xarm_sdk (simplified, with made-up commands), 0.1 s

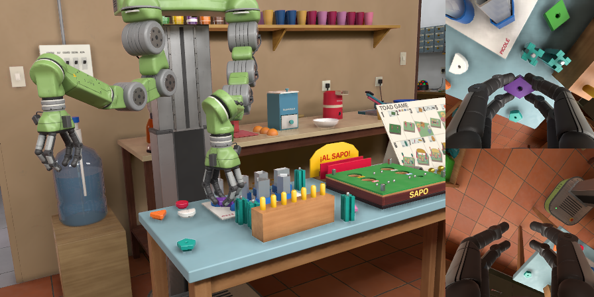R 310 -525 1001, 0 0 -100, -58 82 0, 34, tips 19 -25 146, 18 25 146, -18 25 146, -18 -25 146. L 528 -139 886, 0 0 -100, 88 48 0, 15, tips 19 15 146, 18 -16 146, -18 -16 146, -18 16 146. Base. Camera 1460 -588 1236, -88 43 -20, 45 89 -5
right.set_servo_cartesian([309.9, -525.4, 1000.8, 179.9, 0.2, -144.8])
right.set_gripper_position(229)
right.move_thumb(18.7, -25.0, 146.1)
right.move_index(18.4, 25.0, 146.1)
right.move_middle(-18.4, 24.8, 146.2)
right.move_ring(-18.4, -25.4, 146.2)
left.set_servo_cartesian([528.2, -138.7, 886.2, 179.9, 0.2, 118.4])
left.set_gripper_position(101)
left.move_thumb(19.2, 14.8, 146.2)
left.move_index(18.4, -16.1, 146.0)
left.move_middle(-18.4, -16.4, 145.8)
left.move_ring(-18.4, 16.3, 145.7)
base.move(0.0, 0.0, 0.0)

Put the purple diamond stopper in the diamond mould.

right.set_servo_cartesian([309.8, -525.3, 1001.0, 179.9, 0.2, -144.8])
right.move_thumb(18.7, -25.1, 146.1)
right.move_index(18.4, 25.1, 146.0)
right.move_middle(-18.4, 24.6, 146.1)
right.move_ring(-18.4, -25.5, 146.1)
left.set_servo_cartesian([516.9, -127.2, 902.3, 180.2, -0.5, 127.4])
left.set_gripper_position(1)
left.move_thumb(18.1, 4.2, 141.3)
left.move_index(18.4, -1.2, 140.0)
left.move_middle(-18.4, -1.6, 139.9)
left.move_ring(-18.4, 2.7, 140.9)
base.move(-0.1, -0.1, 0.0)
